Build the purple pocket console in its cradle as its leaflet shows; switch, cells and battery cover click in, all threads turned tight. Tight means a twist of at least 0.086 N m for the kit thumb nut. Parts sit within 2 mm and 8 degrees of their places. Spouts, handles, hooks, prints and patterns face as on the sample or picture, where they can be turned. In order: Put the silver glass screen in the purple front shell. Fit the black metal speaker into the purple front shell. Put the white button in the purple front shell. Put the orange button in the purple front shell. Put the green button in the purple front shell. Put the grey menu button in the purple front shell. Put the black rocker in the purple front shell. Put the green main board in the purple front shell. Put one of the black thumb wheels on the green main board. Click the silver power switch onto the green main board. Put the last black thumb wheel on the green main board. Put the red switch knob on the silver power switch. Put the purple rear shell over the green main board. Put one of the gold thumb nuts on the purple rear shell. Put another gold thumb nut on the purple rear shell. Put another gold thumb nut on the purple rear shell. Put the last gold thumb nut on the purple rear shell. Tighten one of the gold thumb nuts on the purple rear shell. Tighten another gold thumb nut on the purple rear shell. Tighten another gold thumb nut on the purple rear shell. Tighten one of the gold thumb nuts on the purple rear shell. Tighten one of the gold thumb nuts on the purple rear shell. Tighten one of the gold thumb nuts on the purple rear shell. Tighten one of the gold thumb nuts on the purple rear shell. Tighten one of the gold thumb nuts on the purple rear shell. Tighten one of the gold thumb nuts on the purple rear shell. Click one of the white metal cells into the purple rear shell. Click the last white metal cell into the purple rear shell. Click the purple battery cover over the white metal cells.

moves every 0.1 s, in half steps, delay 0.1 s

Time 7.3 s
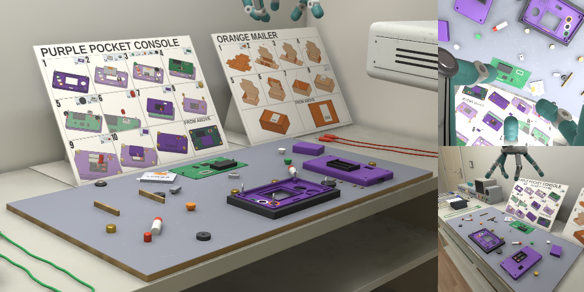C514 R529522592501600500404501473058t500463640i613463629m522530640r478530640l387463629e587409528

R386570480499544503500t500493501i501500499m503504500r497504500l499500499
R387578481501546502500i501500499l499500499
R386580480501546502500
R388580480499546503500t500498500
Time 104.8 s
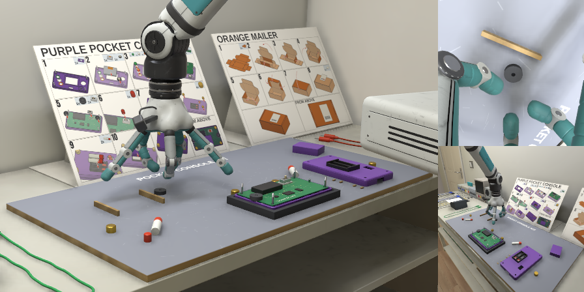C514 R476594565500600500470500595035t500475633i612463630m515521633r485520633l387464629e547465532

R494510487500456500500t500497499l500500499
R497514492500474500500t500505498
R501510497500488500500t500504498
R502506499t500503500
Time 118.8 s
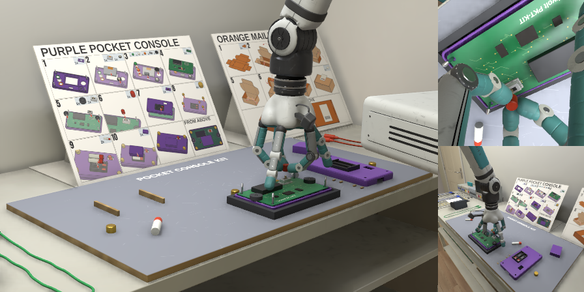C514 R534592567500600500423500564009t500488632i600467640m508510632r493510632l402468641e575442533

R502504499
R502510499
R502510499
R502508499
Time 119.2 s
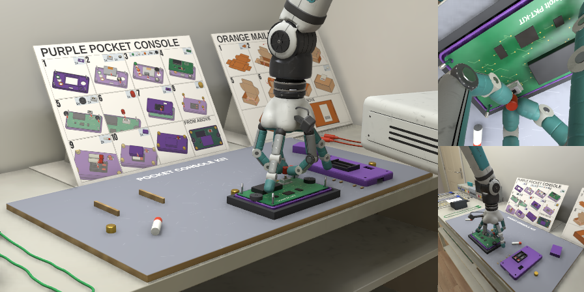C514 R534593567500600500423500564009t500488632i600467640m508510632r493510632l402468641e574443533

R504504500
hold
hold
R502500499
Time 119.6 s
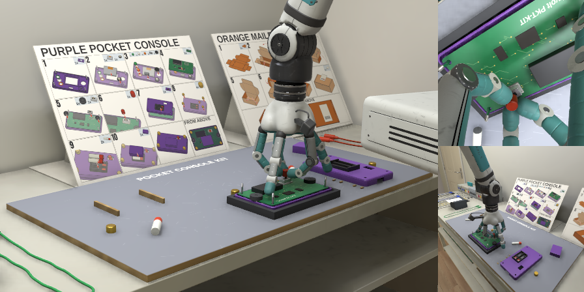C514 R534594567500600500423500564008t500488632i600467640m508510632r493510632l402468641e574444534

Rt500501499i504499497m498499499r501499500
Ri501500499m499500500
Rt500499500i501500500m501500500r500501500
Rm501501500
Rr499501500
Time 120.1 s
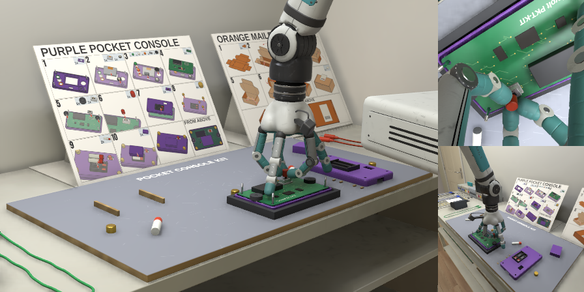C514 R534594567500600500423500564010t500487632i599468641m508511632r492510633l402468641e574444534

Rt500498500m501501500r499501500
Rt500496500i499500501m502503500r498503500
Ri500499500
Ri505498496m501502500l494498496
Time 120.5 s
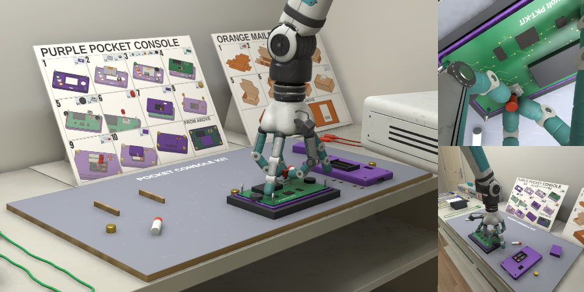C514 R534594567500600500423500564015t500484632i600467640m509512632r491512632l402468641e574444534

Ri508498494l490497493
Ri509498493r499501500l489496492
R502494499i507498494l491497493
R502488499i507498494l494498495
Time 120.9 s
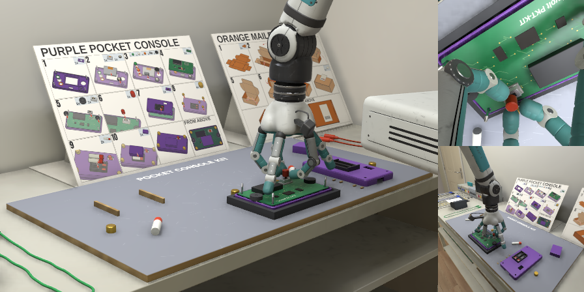C514 R534594567500600500423500564018t500483632i607465634m510514632r490514632l393465634e574444534

R503482498l496499496
R503478501
R498480504
R493484507i501500499
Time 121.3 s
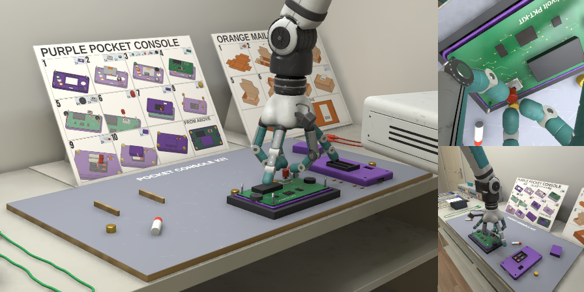C514 R534591567500600500423500564018t500483632i612464630m510514632r490514632l388464630e575442532

R489492509
R486498511
R489500509
R496500505i502499498
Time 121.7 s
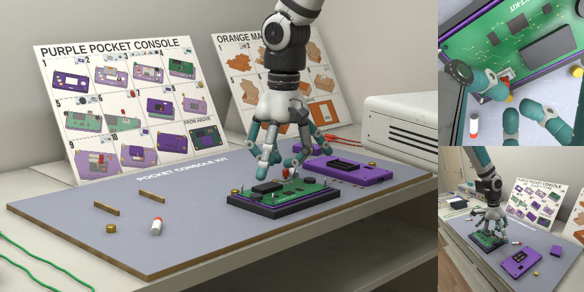C514 R531590569500600500423500564018t500483632i611464631m510514632r490514632l388464629e575442532

hold
hold
R503504501
R503510501
R503512501
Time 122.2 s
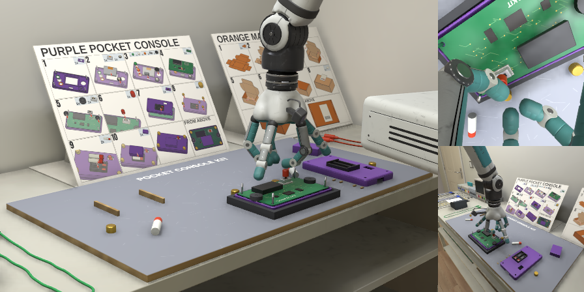C514 R530590570500600500423500564018t500483632i613463629m510514632r490514632l388464629e574443533

R502512499
R503514498t500498502
R503514498
R502516499t500496504
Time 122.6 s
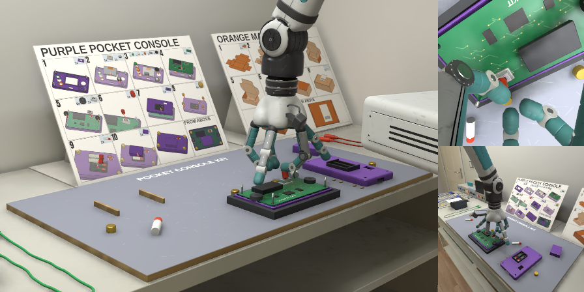C514 R530593570500600500423500564017t500485630i613463629m510514632r490514632l388464629e573444534

R502520499t500495505
R503522498t500494507
R503524498t500492509
Rt500490511
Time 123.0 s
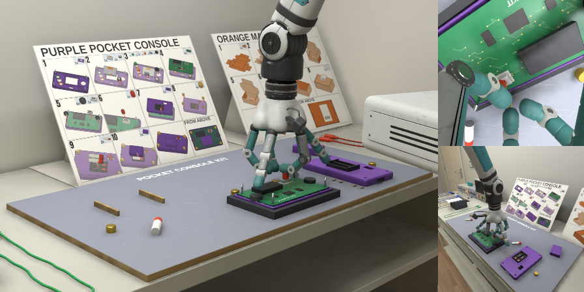C514 R530594570500600500423500564015t500487626i613463629m510514632r490514632l388464629e572445535

Rt500488513
R503512501t500487514
R503502501t500485516
R503492498t500485516
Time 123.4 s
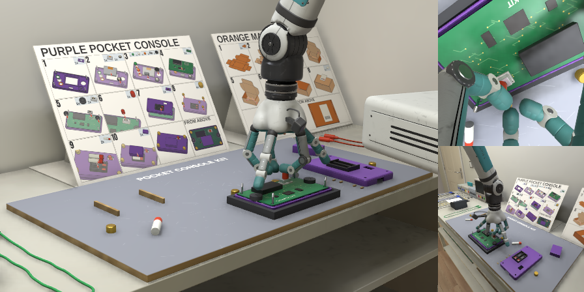C514 R530594570500600500423500564015t500488625i613463629m510514632r490514632l388464629e572445535

R505486497t500484515
R507488496t500486511
R507490496
Rt500492504
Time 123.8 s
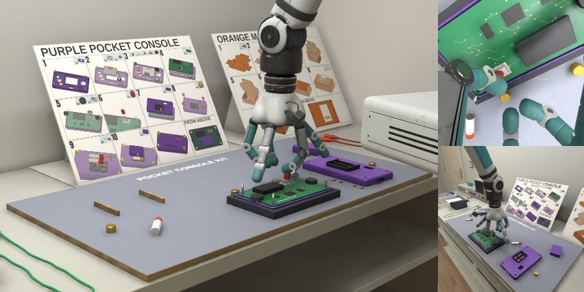C514 R530591570500600500423500564021t500478638i613463629m510514632r490514632l388464629e574444534

Rt500496501
Rt500499499
Rt500501498
R506500499t500502497m501501500r500501500
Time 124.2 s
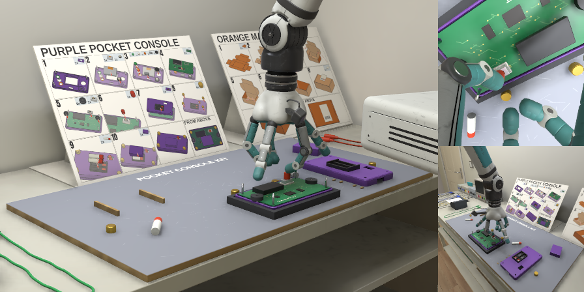C514 R530590570500600500423500564024t500474640i613463629m510514632r490514632l388464629e574443533

R508498502500496500500t500500496m503504500r498504500
R513494509500488500500t500499495m505507500r496506500
R527496521500468500500t500495496m506509500r494508500
R547498534500450500500t500493498m507509501r493509501
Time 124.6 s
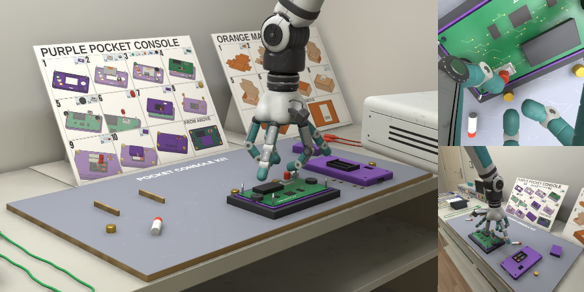C514 R531590571500600500420500561028t500475635i613463629m512517632r488517632l388464629e575443534

R561498544500434500500t500494499r495507500
R570498551501424502500
R572498554501420502500
R573498556500420500500
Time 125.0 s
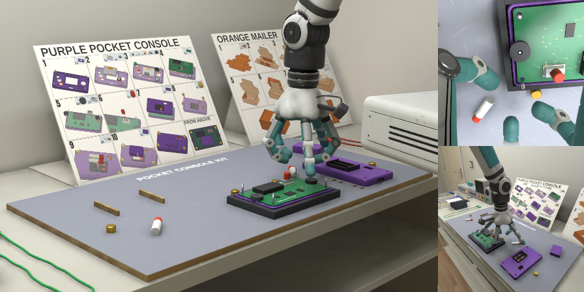C514 R543590580500600500402500518047t500468633i613463629m519525633r482525632l388464629e581442538

R572498554502420499500
R571500552502422499500
R563504548502428499500
R553510540502440499500
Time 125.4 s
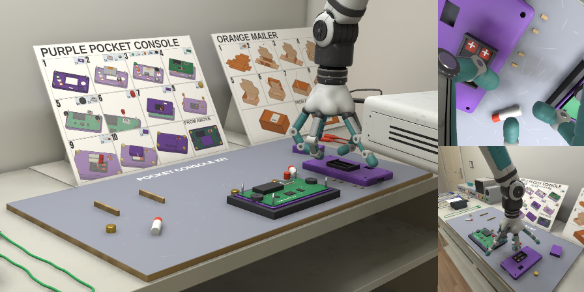C514 R558590592499600500408499460048t500468633i613463629m519526633r481526632l388464629e588443544

R536516524502460499500
R519518512502480499500
R507510503500492500500
R502502499500498500500
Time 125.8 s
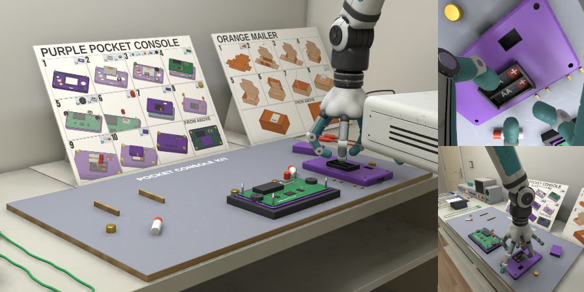C514 R566593598500600500425500433048t500468633i613463629m519526633r481526632l388464629e590445548

hold
hold
R501510502
R501522502
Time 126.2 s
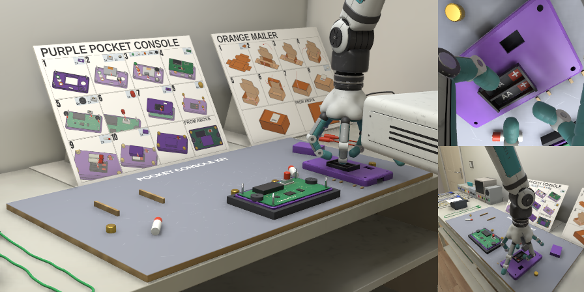C514 R566594598500600500426500433048t500468633i613463629m519526633r481526632l388464629e590445549

R501524502
R502520499
R502510499
hold
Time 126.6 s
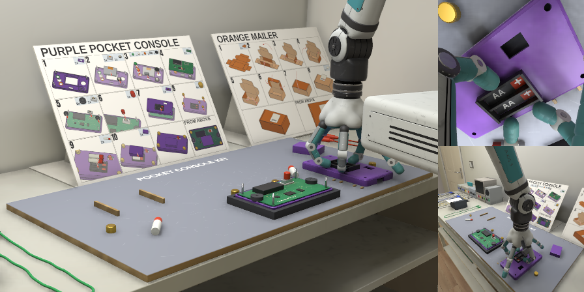C514 R566599599500600500426500433048t500468633i613463629m519526633r481526632l388464629e589448552

hold
Rt500503500m498498500r502497500
Rt500505500m497496500r503496500
hold
R503502498t500497501m497497501r502496501
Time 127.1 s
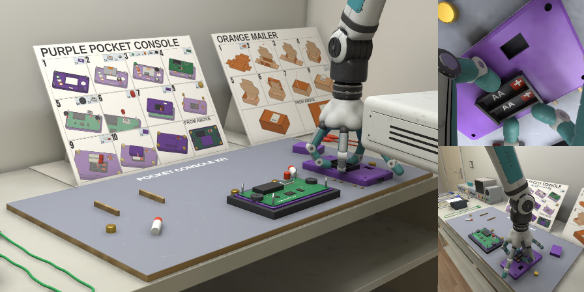C514 R566599599500600500426500433043t500470632i613463629m518524632r483524632l388464629e588448552

Rt500498501i499500500m499500500r500499500
Rt500501499i498501502m499498498r501498498l502501502
Rt500504498i495502505m499498498r502498498l505501504
Rt500504498i494502505l506502505
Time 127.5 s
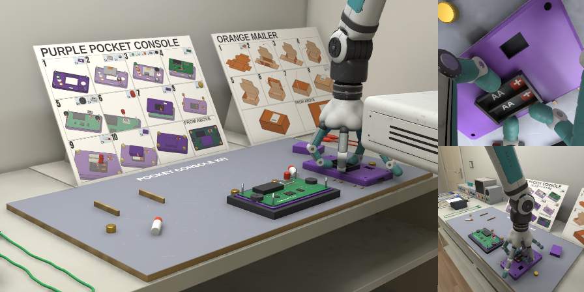C514 R566599599500600500426500433041t500470632i610464632m516523632r484522632l388464630e588448552

Ri493502506m498497499r502497499l506502505
R502500499t500505498i493502505m498496499r502496499l506502505
R502498499i494502505l506502505
R501492497i495502503l506502504
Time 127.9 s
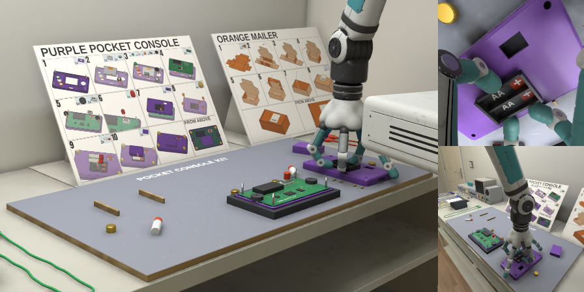C514 R566599599500600500426500433039t500471632i602467638m516522632r484522632l395466636e588448552

R495478489500492500500i495502503r502496498l506502504
R486458474500476500500m498496498r502495498l507502504
R471446450500454500500i495501503l507502504
R453444425500430500500i495501503l507502504
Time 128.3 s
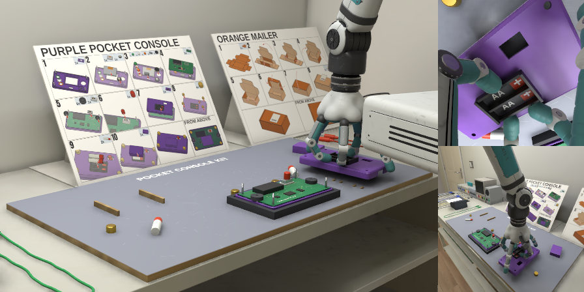C514 R565595596500600500432500427039t500471632i597469641m516522632r484522632l402468640e589445548

R440458408500412500500
R436476401500404500500r502495497l505502503
R434490398500398500500
R434496398498396501500
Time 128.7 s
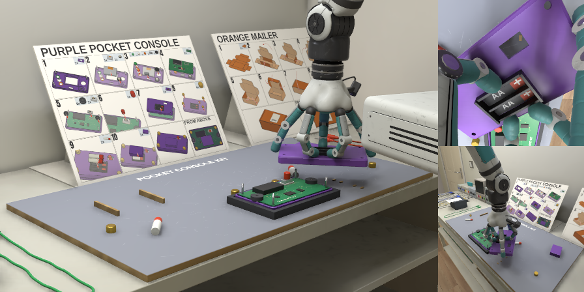C514 R551586575501600501496501400039t500471632i594469643m516522632r484522633l407470643e587438534

R439500403498402501500
R447500415498414501500
R462500436498436501500
R479504463498462501500m499495498
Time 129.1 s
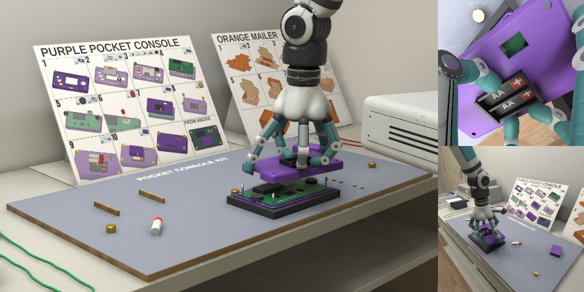C514 R538586555501600501560500420039t500471632i594469643m516522632r485522633l408470644e582436524

R490506485498482501500
R497502495
hold
hold
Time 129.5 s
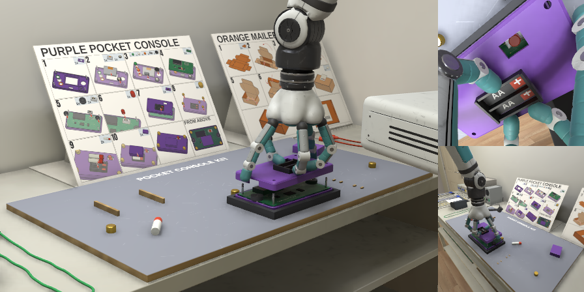C514 R535587552501600500570500428039t500471632i594469643m516522632r485522633l408470644e580437523

R503500498498502504500
R503502498496504505500r501494497
R503504498
R503506498
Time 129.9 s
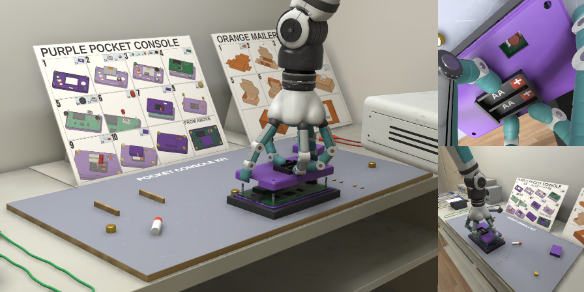C514 R536587552498600498568500427039t500471632i594469643m516522632r485522633l408470644e580437523

R503508498
R502510499
R502510499
R502508499
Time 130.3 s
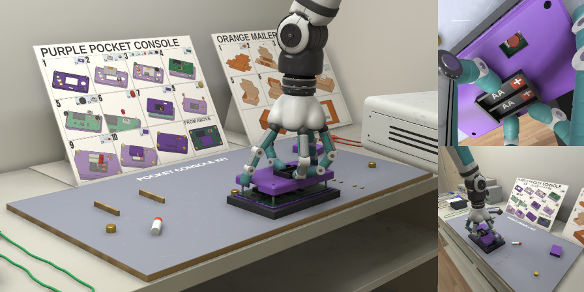C514 R536589552499600498568500427039t500471632i594469643m516522632r485522633l408470644e579438524

Rm500495498r500494497
R503500501
hold
hold
R502502499
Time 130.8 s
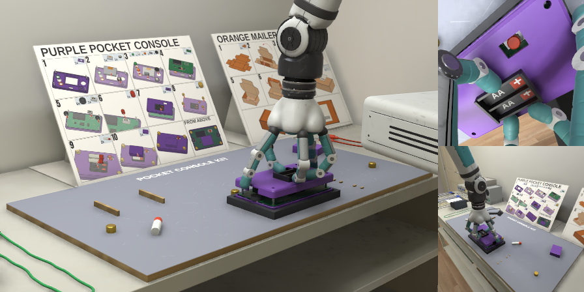C514 R536590552498600498568500427039t500471632i594469643m516522632r485522632l408470644e577439525

R503510498
R503514498
R502516499
R502516499
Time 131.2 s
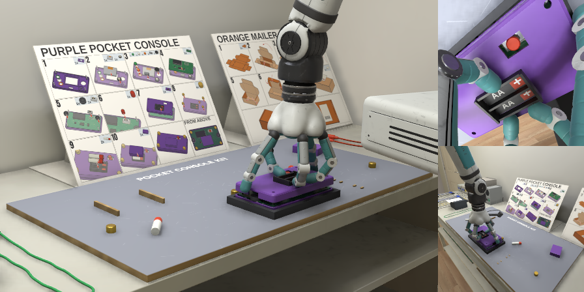C514 R536592552499600498568500427039t500471632i594469643m516521632r484521632l408470644e576439526

R502514499
R502506499
hold
hold
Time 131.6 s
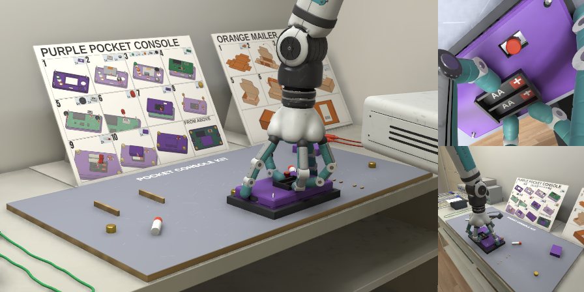C514 R536594552498600498568500427039t500470632i595469643m516521632r485521632l408471644e574441527

Rt500502499i499500500m500498499r500497499l501500501
Rt500501500i500500501m500499500r500499500l500500501
Rt500500501m500501500r500501500l501500500
Rt500500501m501501500r499501500l500500499
Rt500499501i499500500m501501500r499501500l501500500
Ri498501501
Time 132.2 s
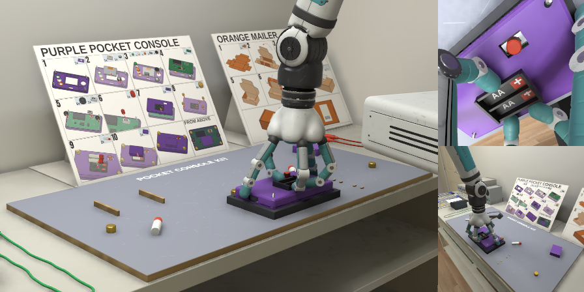C514 R535595552498600498568500427040t500470632i596469643m517522631r485522632l408471644e574441527

Rm501501501r499501500
R503498498t500498502i499500500
R503490498
R502482499
R503480501
